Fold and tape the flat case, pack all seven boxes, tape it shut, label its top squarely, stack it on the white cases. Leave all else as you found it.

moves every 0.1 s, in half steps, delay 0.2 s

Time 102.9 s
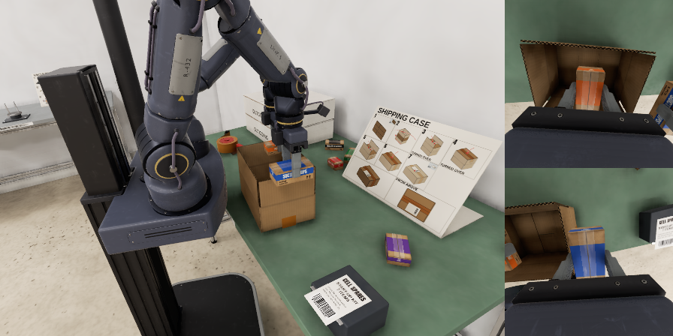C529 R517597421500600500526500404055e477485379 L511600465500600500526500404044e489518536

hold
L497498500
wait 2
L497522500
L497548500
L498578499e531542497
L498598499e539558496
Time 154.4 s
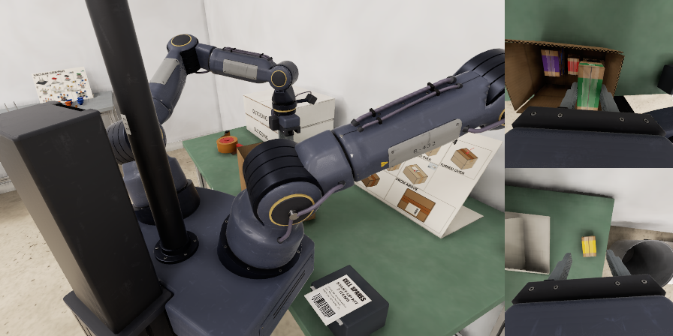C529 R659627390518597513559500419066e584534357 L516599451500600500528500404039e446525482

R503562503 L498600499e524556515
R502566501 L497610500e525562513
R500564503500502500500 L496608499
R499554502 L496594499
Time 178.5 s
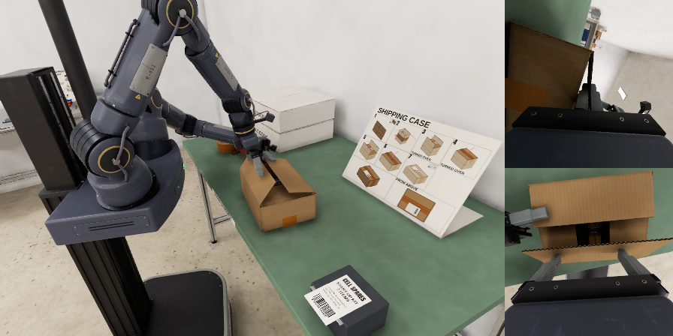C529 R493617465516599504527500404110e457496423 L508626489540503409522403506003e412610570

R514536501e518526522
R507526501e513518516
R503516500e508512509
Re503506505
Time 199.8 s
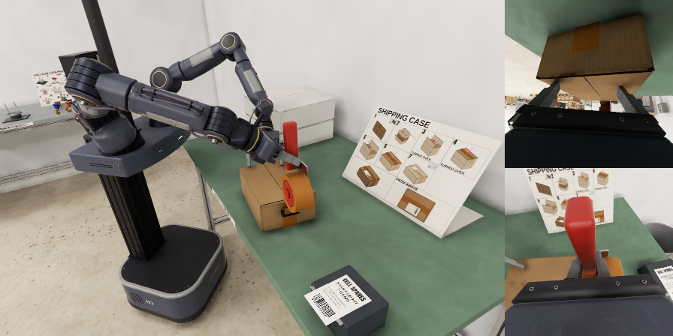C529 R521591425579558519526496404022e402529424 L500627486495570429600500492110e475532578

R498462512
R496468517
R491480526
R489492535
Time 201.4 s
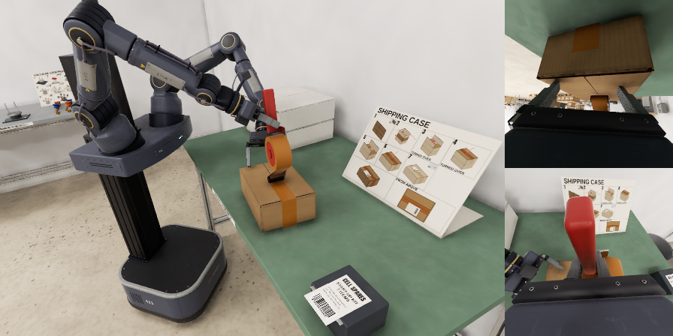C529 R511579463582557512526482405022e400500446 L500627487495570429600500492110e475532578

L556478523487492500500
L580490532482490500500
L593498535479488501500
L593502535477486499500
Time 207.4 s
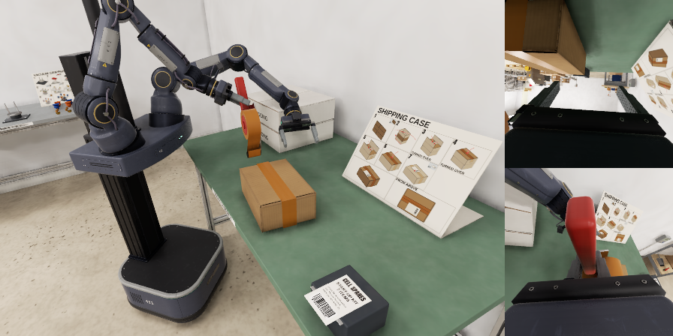C529 R488578522586550493523448418022e393487514 L536614501509547412600500510110e478545594

L461466572526520472500
R497498500 L449456593533528463500
L443452601535532461500
L442454602536536465500
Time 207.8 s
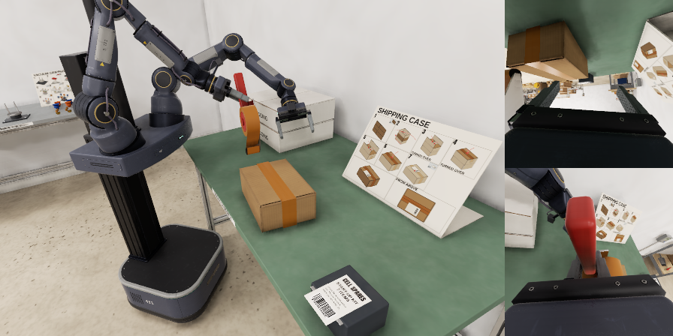C529 R488575522586550493523449417022e389485512 L530606517508560420598479494110e472528602

L443452603538540467500
L444450602537542468500
L443450606535544470500
L442450608537546471500
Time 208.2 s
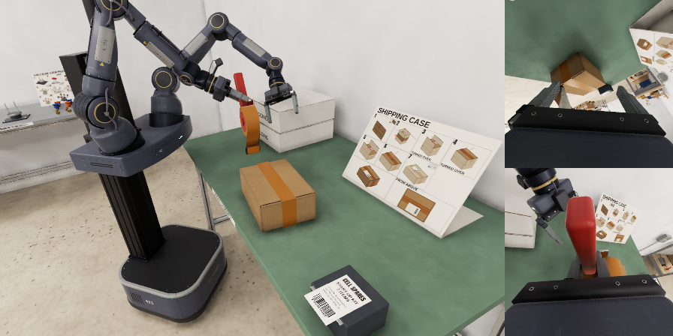C529 R488575522586550493523449417022e389485512 L520597536506575434586462465110e461513607

L443450606536546475500
R499496502503500500500 L443448606538550479500
R508496522516500503500 L443448606535550482500
R519496547532500506500 L443450603536550485500
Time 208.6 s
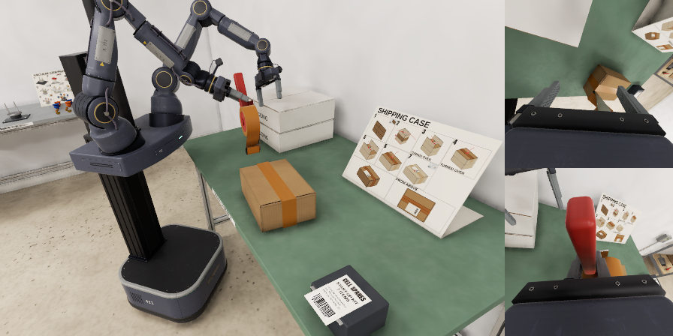C529 R488575522586550494523449417022e389485512 L509587560505589454559460430110e445498611

R529496578552502512500 L443448606536552488500
R535494602570504522500 L443446606536554491500
R532496609573506531500 L445448605534554494500
R526502610572508539500 L445448605533554498500
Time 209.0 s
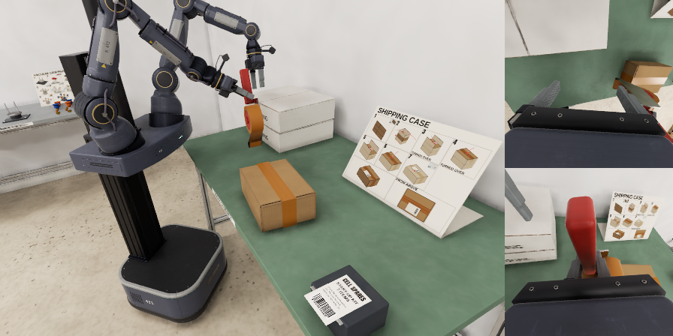C529 R494575534582556509525479405022e394486508 L498576582503597476524476406110e428488613

R512512601562510544500e517534574 L454458584526542500500
R504524592556512549500e519542581 L466468560520530501500
R495546579547516557500e529554578 L480482533512518502500
R485564571540520564500e543564564 L492492509
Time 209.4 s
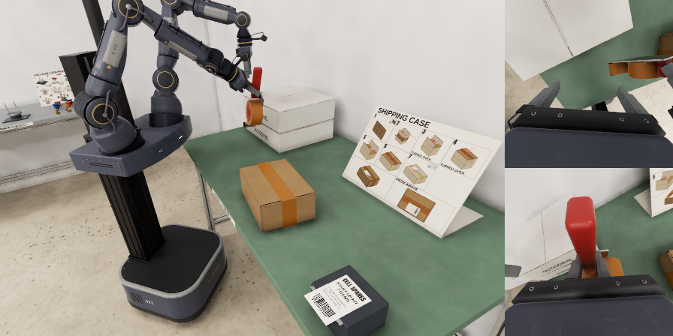C529 R499579559562569539512541409022e401493519 L487566604501600498488498401110e412483612

R473586561532522571500e552572553
R465600549523524573500e560580544
R457604537514524571500e557582534
R449608528510524570500e557586529
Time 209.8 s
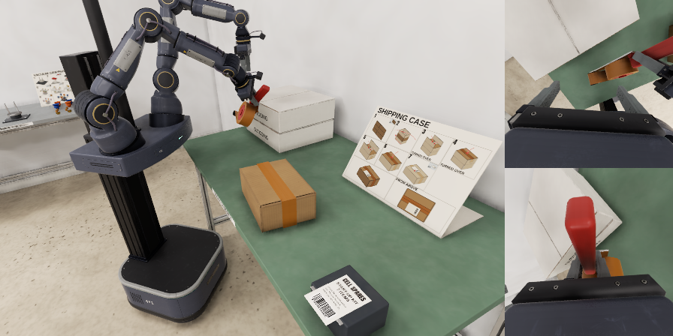C529 R496593572535579550478558422022e408504529 L487565605500600500485500401110e412483612

R443606518504524568500e550586521
R439604512498524566500e548586514
R435600506495524563500e542588512
R432598501493524562500e539592509
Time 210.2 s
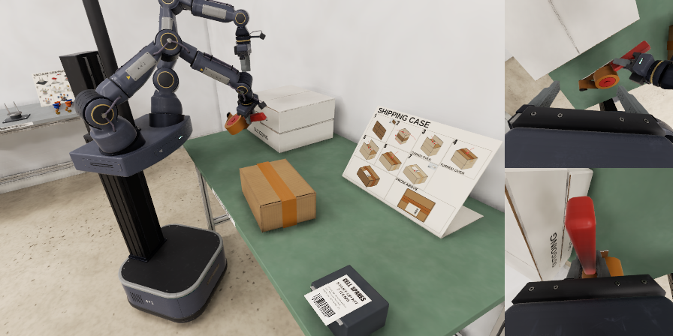C529 R484620578496586550434536434022e422526536 L487565605500600500485500401110e412483612

R439582496491522555500e533584504
R451556496492516540500e523560498
R471546497497508523500e517552498
R488548498
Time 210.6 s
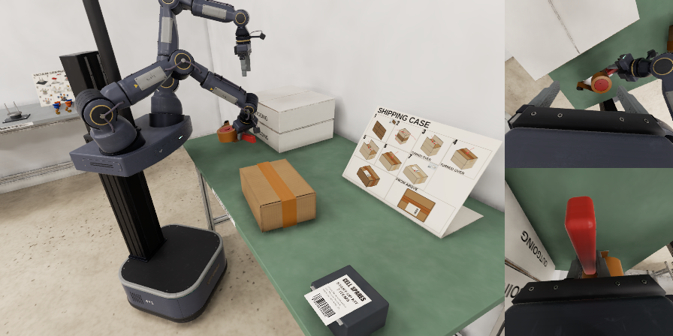C529 R473637578473584548418505443022e427539537 L487565605500600500485500401110e412483612

R497544497
R498536499
R498526499
R497518497
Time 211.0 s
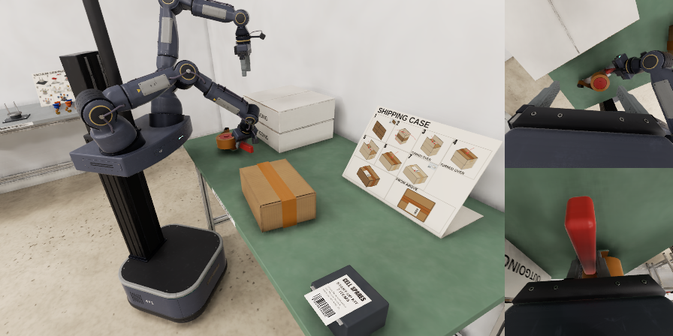C529 R471647578469583547417500445022e429549537 L487565605500600500485500401110e412483612

R498508499
R497506500503500503539
hold
hold
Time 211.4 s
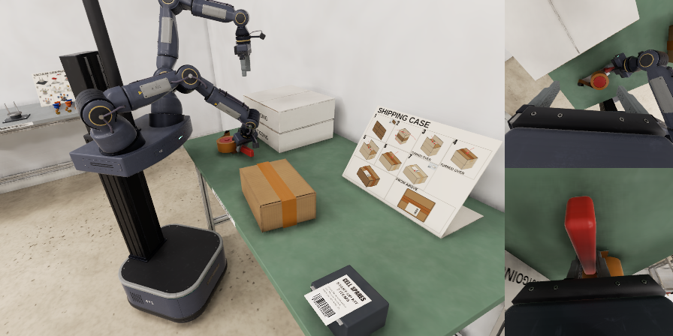C529 R471651578468582548417500445022e430553537 L487565605500600500485500401110e412483612

hold
hold
hold
hold
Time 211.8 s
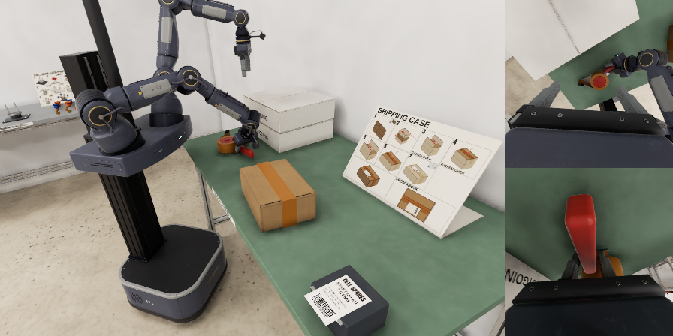C529 R471651578468581548417500445042e431554536 L487565605500600500485500401110e412483612

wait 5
L495498496
hold
hold
hold
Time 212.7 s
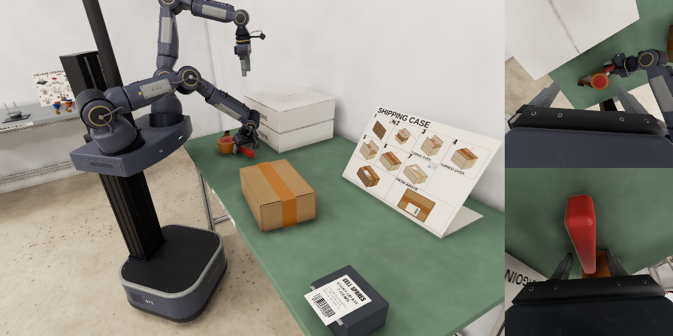C529 R471652578468582548417500445061e431554536 L487565605500600500485500401110e412483612

R500486497
R499472494
R501452493
R502438491
R505418491e486442499
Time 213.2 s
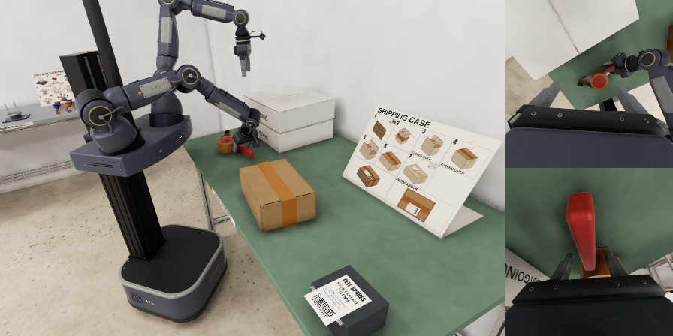C529 R471649578468582548417500445061e431551536 L487565605500600500485500401110e412483612

R505408488e484442500
R502420491 L497498497
R501442493
R500468497
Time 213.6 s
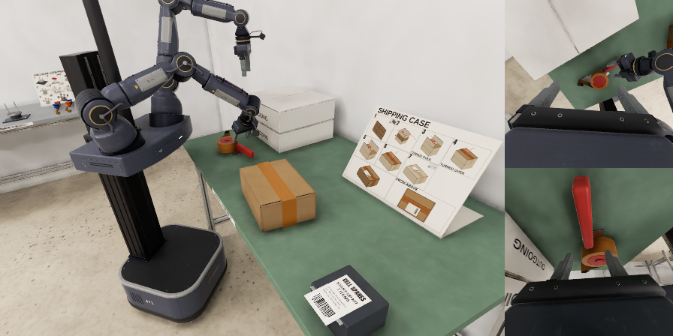C529 R472633576468582548416500445061e428540536 L487565605500600500485500401110e412483612

R498490499
hold
hold
R506494474502504494469
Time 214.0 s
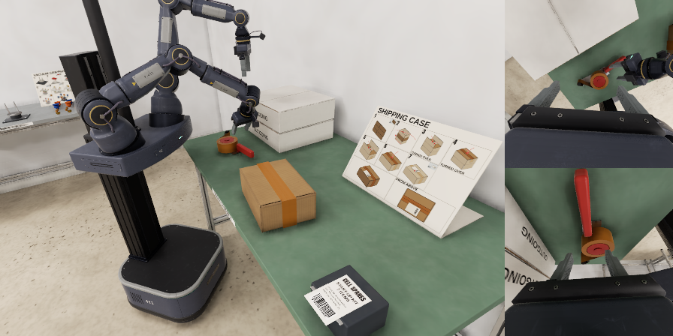C529 R473625575468582548417500445061e427535535 L487565605500600500485500401110e412483612

R516490446502506488500
R528484416504508483500
R536484397505510478500e504454454
R539480384506512474500e505452447
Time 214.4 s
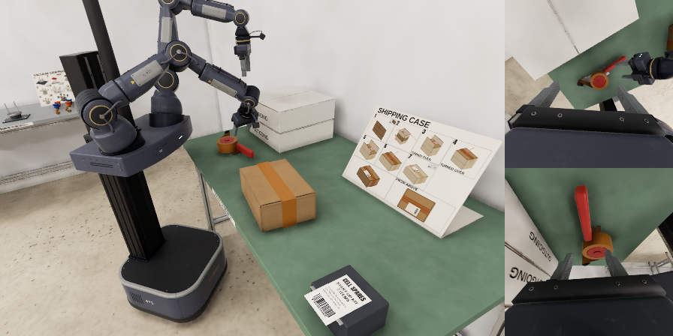C529 R475624568474583550415505447060e427531532 L487565605500600500485500401110e412483612

R540480380504514473500e506456443
R540480383503514474500
R537480386503512477500
R539480384503512474500
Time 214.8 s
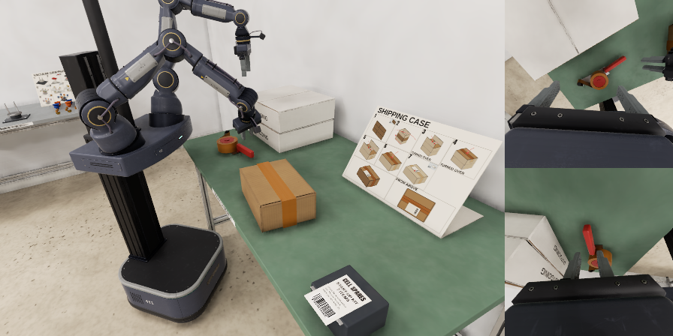C529 R485620540497583555413525457030e428519518 L487565605500600500485500401110e412483612

R537480383503512474500e508480431
R534480380503512474500e506484430
R527482380503512474500e506488424
R515486378503512474500e501488418
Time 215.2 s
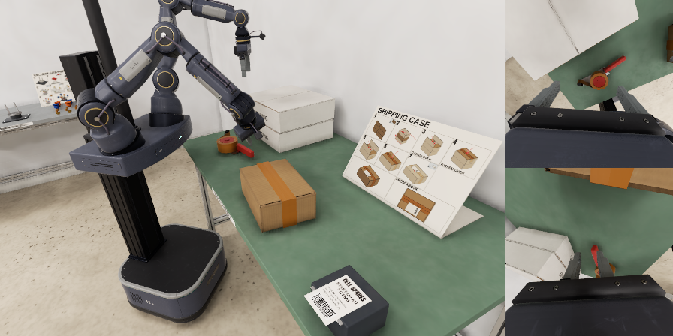C529 R492616518515581556416540465030e429515506 L487565605500600500485500401110e412483612

R505492377503512474500e499492416
R497494375503514474500e496494414
R490494380503512474500e492498416
R483494377503512474500e487502412
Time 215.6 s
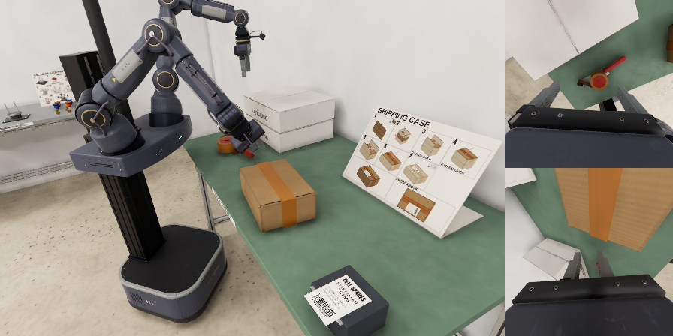C529 R495614489538574556423559474030e429512484 L487565604500600500485500401110e412483612

R477496377503512474500e485506415
R470496379502514476500e482508415
R463496381502514476500e478512417
R459494386503514474500e475516420 L497498500
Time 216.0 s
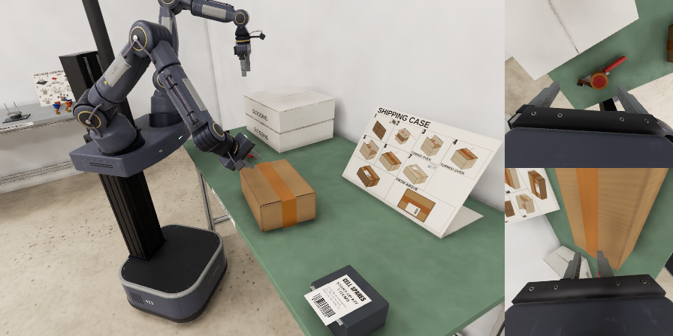C529 R491613466554565553432571481030e427512470 L487565605500600500485500401110e412483612

R452494388502514473500e474520421
R445494387500514474500e470522420
R440494393502512476500e467526424
R434496398502512476500e463530425
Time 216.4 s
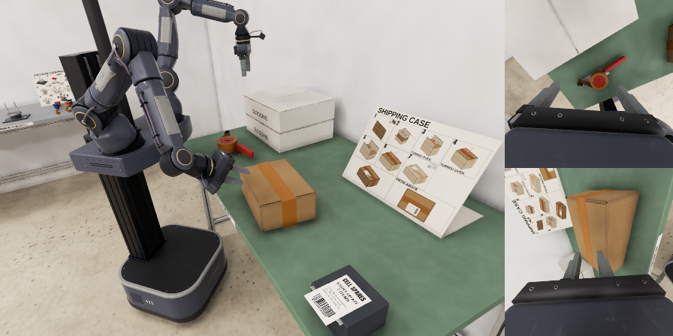C529 R482612441571553547446583489030e421515453 L487565604500600500485500401110e412483612

R426498405500514474500e461532428
R416502413500514474500e456536430
R411504419502514476500e455542432
R406504422502514476500e450546432
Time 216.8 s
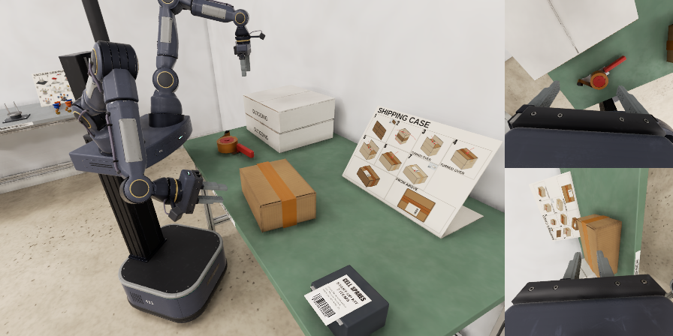C529 R467612420583538540461592494030e413521437 L487565604500600500485500401110e412483612

R406504425502514476500e446548437
R403506425502516476500e442556439
R402506424500516474500e433556442
R403504425500514474500e409554440
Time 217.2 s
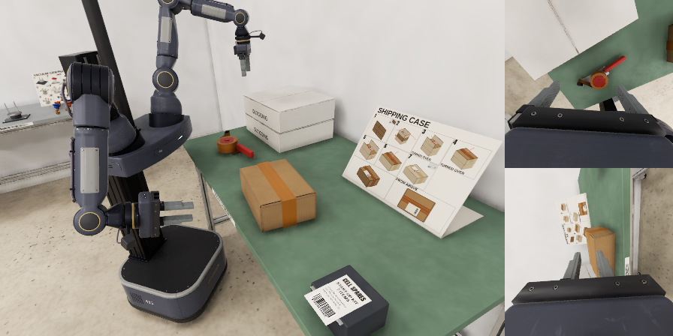C529 R444613401593520530480598498030e398533420 L487565604500600500485500401110e412483612

R406504428502514476500e392552445
R422502441501512480500e400538461
R443502458500510487500e417526475
R468500479e451512488
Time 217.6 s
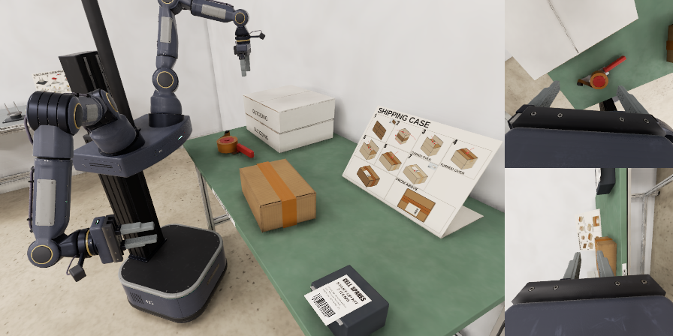C529 R425615386598503520497600500030e378543409 L486565604500600500485500401110e412483612

R489498494500502497500
hold
R500498503
hold
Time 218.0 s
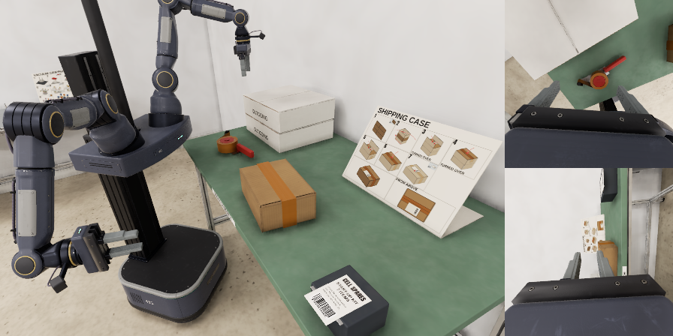C529 R421615383598500518500600500030e371545407 L487565604500600500485500401110e412483612

hold
R499498504 L499500504
R501498506
L499500504
hold
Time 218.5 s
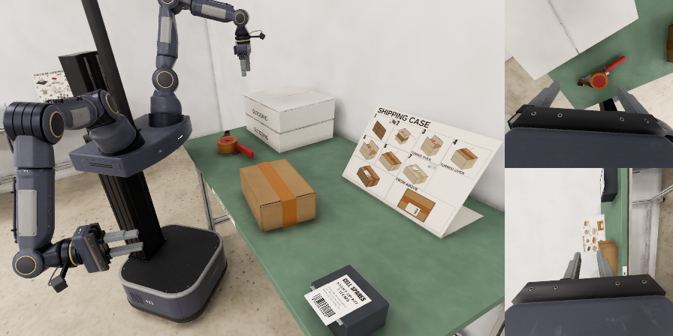C529 R421615383598500517500600500030e371545407 L487565604500600500485500401110e412483612

L497500503
hold
B502498501
B508494505
B518487510
B528480515
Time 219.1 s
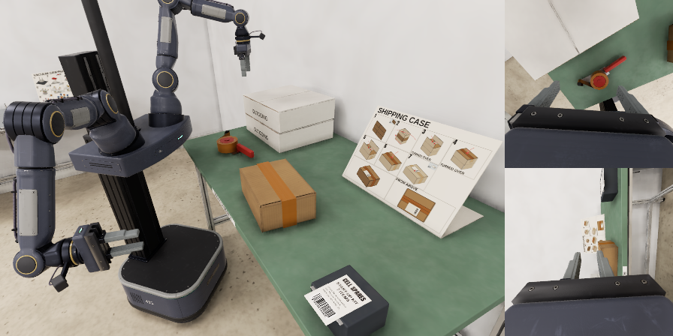C529 R421614383598500518500600500030e372545407 L486565605500600500485500401110e412483612

B536474519
B542470523
B547467526
B552463529
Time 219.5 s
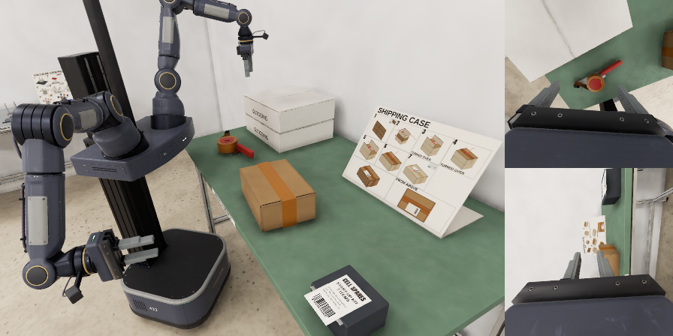C529 R435614375598500522500600500030e385545396 L491565599500600500489500401110e417483602

B555461531
B555461531
B553463529
B551465528
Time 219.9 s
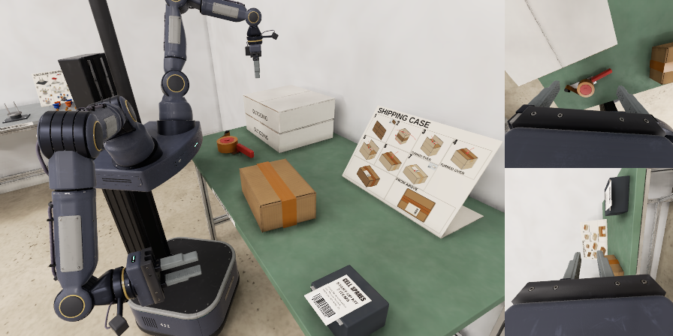C529 R465615359595500530500600500030e413545377 L501565587500600500498500400110e427483585

B544469524
R496496505 B537473521
B531478518
B522484512
